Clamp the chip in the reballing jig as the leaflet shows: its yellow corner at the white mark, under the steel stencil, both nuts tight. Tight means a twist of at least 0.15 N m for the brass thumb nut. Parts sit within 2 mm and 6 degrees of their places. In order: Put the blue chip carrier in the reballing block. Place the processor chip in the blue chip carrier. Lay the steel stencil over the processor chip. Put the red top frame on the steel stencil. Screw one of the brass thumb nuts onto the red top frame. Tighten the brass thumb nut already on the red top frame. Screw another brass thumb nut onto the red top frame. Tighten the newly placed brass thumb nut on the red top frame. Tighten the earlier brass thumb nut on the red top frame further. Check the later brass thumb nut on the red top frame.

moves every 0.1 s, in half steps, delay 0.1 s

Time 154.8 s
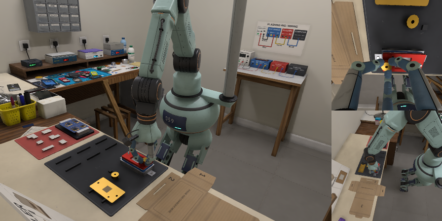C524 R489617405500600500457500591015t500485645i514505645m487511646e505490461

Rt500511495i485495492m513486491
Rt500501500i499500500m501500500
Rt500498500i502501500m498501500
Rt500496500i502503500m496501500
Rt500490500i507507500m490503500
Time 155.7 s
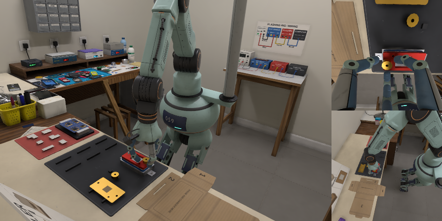C524 R490617405500600500458500591041t500472646i525514646m476515646e505490462

R502492501500498500500
R500482500500490500500
R498474499500480500500
R497478498500480500500
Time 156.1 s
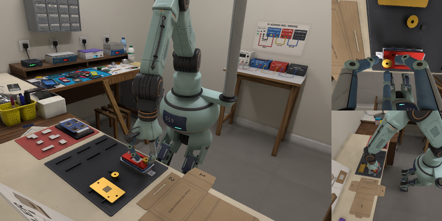C524 R490614405500600500453500589042t500471647i525514647m476515646e505489463

R498488499
hold
hold
hold
R500500500500484500500
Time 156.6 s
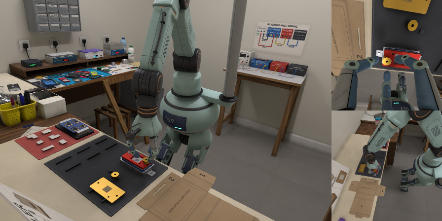C524 R489612405500600500448500585042t500471647i525514647m476515646e505488464

R497498501500468500500
R494496499500464500500
R490496496500464500500
R487498494500464500500
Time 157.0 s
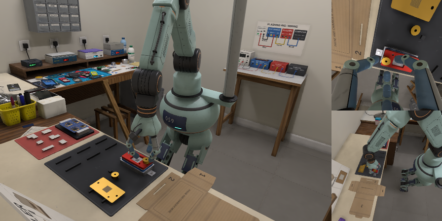C524 R489611405500600500433500574042t500471647i525514647m476515646e505488464

R485500493500464500500
R482500491500464500500
R480498490500464500500
R479498489500464500500
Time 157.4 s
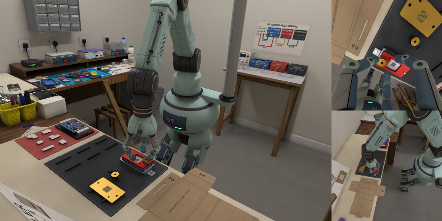C524 R486611403500600500415500553042t500471647i525514647m476515646e504489463

R477500488500464500500
R474502489500464500500
R472502488499462502500
R472502488499464502500
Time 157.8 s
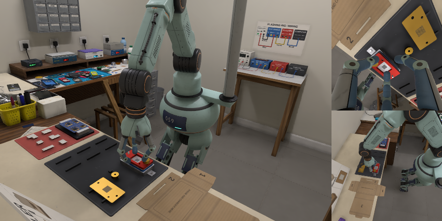C524 R480611401501600500404500527042t500471647i525514647m476515646e502491462

R472502488500464500500
R472504488500464500500
R474504489500464500500
R476506490500464500500
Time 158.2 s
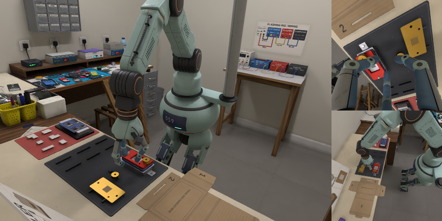C524 R474612398500600500400500500042t500471647i525514647m476515646e499494460

R476508490500462500500
R479510489500462500500
R480510490500464500500
R481510493499464502500
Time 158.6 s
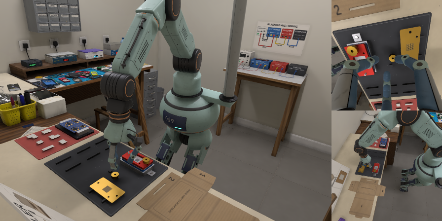C524 R469613396500600500404501472042t500471647i525514647m476515646e496497458

R483508494499464502500
R489510495500464500500
R491512495500464500500
R495512497500464500500
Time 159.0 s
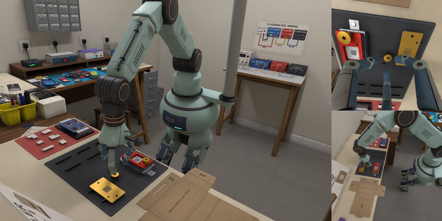C524 R466615394500600500415500447042t500471647i525514647m476515646e494500457

R498514499500464500500
R500514500500464500500
R500514500500466500500
R500508500500478500500
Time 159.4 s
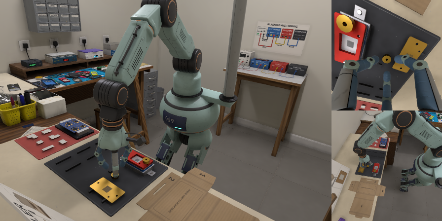C524 R465618394500600500433500426042t500471647i525514647m476515646e494502456

hold
hold
R501508498500494500500i499500500m499500500
R501514498500488500500t500504499i495497498m504497499
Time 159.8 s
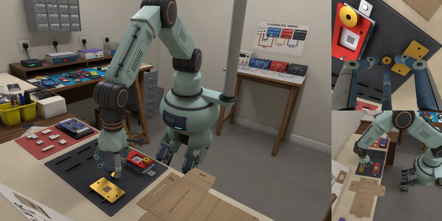C524 R465619394500600500441500419042t500471647i525514647m476515646e493503456

R501518498500486500500t500502500i498499500m502498500
R501518498500488500500t500503499i496498499m503498499
R500516500500490500500t500499501i501501501m499501501
R500512500t500503499i497498499m503498499
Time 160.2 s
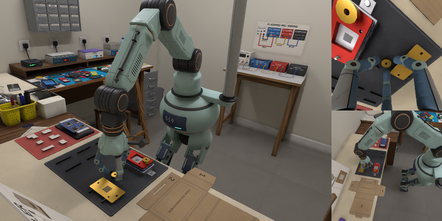C524 R465623394500600500449500414036t500474646i522513646m478513646e493505454

R500508500t500499501i501500501m499501501
R500506500m499500500
Rt500499501m499501501
hold
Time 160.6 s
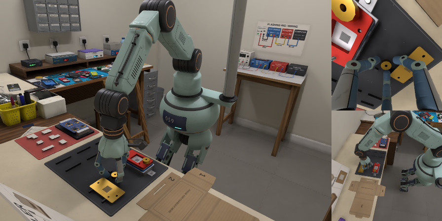C524 R465625394500600500450500413036t500474647i522513647m478513646e493506454

hold
Rt500512500i490494500m510494500
Rt500506499i496498499m504497499
Rt500506498i492496497m506496498
Rt500508496i489494495m510494495
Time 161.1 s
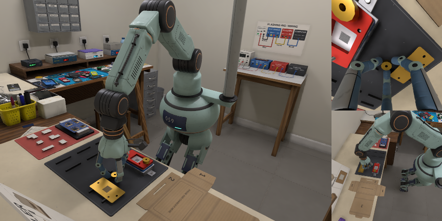C524 R465625394500600500450500413024t500481647i517510647m483510647e493506454

Rt500507498i491495497m508495497
Rm508496497
Rt500506498
Ri492495496
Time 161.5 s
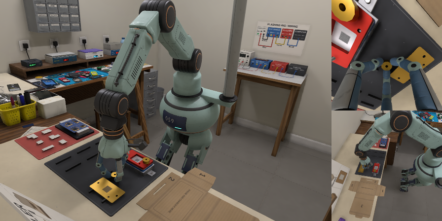C524 R465625394500600500450500413020t500482646i515509646m484509646e493506454

Rm508495496
R500498500m509495496
R500494500t500507497
R500490500500490500500i491495496
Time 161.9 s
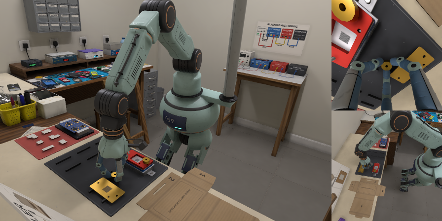C524 R465625394500600500450500413020t500482646i515509646m484509646e493506454

R502486501500474500500
R502484501500464500500i491494495
R501480498500462500500m510495496
R500480500500462500500t500508497
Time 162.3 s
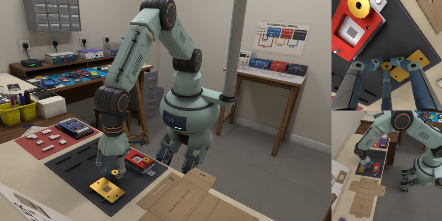C524 R465622394500600500465500406020t500482646i515509646m484509646e493504455

R499480502500462500500i490494495
R501480503500462500500t500508496m511494495
R501480506500462500500
R503482507500462500500
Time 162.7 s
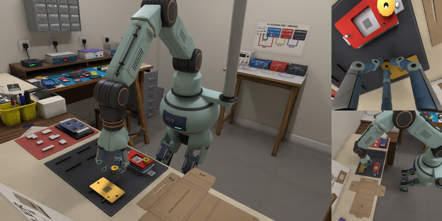C524 R465618394500600500494500400020t500482646i515508646m484509646e494501456

R502482508500462500500
R502482508500462500500
R503486511501462498500
R505488515501462498500
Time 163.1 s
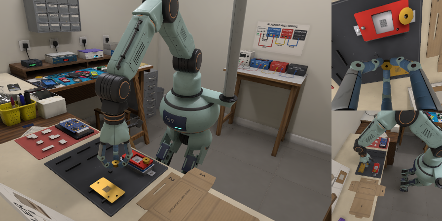C524 R466614396500600500523500403020t500482646i515508646m484509646e495498458

R505490515500462500500
R507492516500462500500
R506496518500462500500
R505498519500462500500
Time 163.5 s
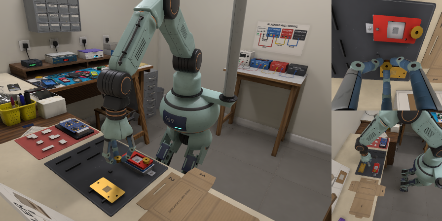C524 R467612399500600500550500413020t500482646i515508646m484509646e496495461

R506500520502462501500
R508500521502462501500
R508498521500462500500
R505500522500462500500
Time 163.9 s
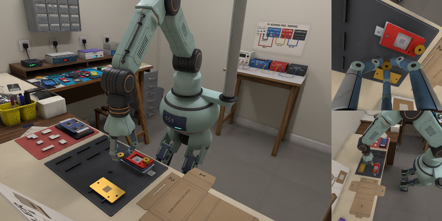C524 R468612403500600500573500432020t500482646i515508646m484509646e496492463

R505500522500462500500
R505500522500462500500
R505500522500462500500
R506500520500462500500
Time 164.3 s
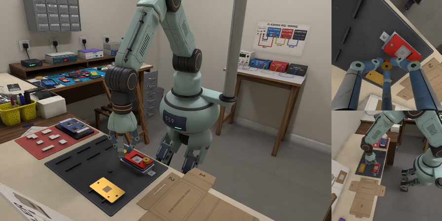C524 R470612408500600500590500456020t500482646i515508646m484509646e497490466

R506498518500462500500
R506500518503462499500
R506500518503462499500
R506502518500462500500
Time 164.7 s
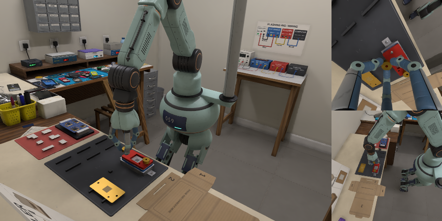C524 R471612412500600500599500483020t500482646i515508646m484509646e498488468

R505502515500462500500
R504504512500462500500
R503504511500462500500
R502504508500462500500
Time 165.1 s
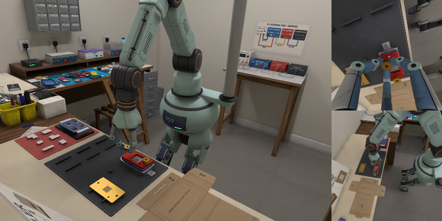C524 R472612416500600500599500513020t500482646i515508646m484509646e498486469

R502504508500462500500
R501504506500462500500
R501504503500462500500
R502504501500462500500
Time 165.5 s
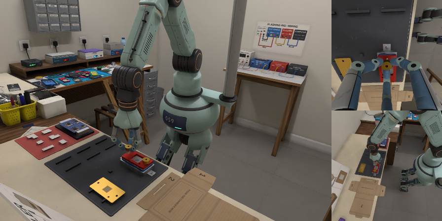C524 R472613417500600500591500541020t500482646i515508646m484509646e498486469

R502504501500462500500
R500502500500462500500
R500502500500462500500
R500500500500470500500
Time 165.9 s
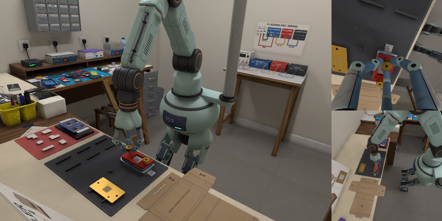C524 R473614417500600500576500565020t500482646i515508646m484509646e498486469

R500500500
R500500500500496500500
hold
hold
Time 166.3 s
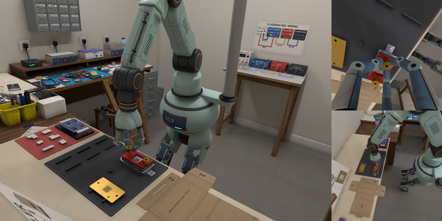C524 R473614417500600500566500575020t500482646i515508646m484509646e498486469

R500502500
R499504502
R499504502
R500504500t500508497m511493494
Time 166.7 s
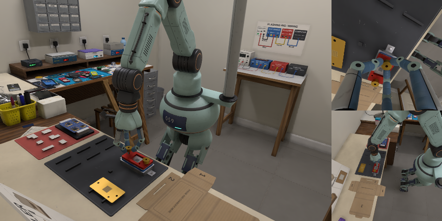C524 R472615418500600500566500575020t500482646i515508646m484509646e498486469

R500504500
R500506500
R500506500
R500506500
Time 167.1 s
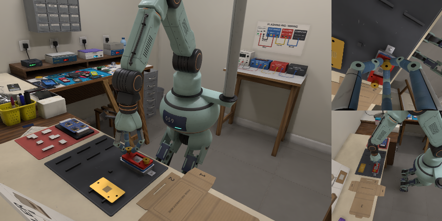C524 R472616418500600500566500575020t500482646i515508646m484509646e497487468

hold
hold
R500502500500516500500
R500504500500536500500
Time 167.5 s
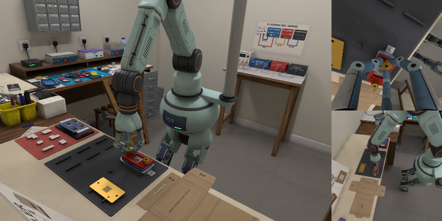C524 R472616418500600500567500574020t500482646i515508646m484509646e497487468

R499504502500566500500
R499504502500590500500
R500504500500604500500
R500504500500606500500
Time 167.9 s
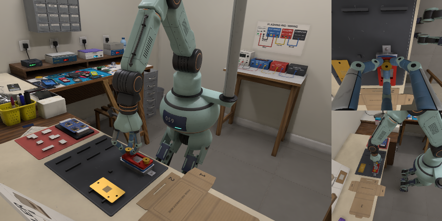C524 R472616418499600500596501529019t500482646i515508646m484509646e497487468

R500504500500606500500
R500504500501606498500
R500502500501604498500
R497502501500606500500
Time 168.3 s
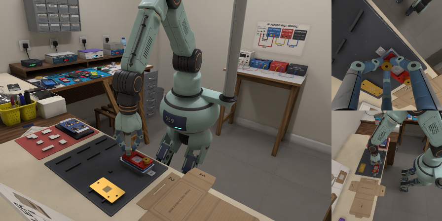C524 R473616418500600500588500452019t500482646i515508646m484509646e497488468

R497502501500606500500
R498502499500606500500
R498502499500606500500
R498502499500604500500i488495495m509492495
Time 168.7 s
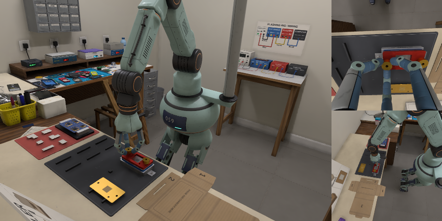C524 R473616417500600500528500404019t500483646i516508646m485509646e497488468

R498504499500606500500
R498504499500606500500
R498502499499604502500
R498502499499604502500
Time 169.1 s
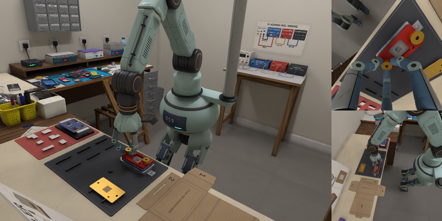C524 R473616417500600500451501413019t500482646i516508646m485509646e497488468

R498502499500606500500
R497502501500606500500
R497502501500606500500
R499502502500604500500
